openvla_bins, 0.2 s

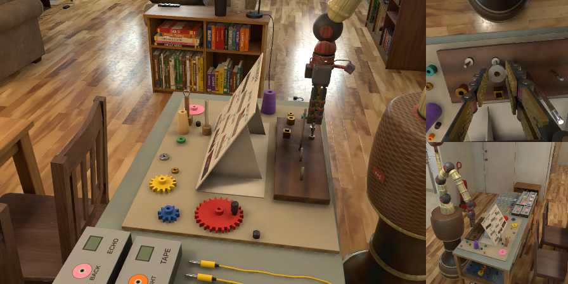R 322 -86 1305, 0 85 53, -20 52 -83, 30. Base. Camera 751, 0 -85 -53

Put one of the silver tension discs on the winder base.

129 134 133 128 128 128 47 128 128 128
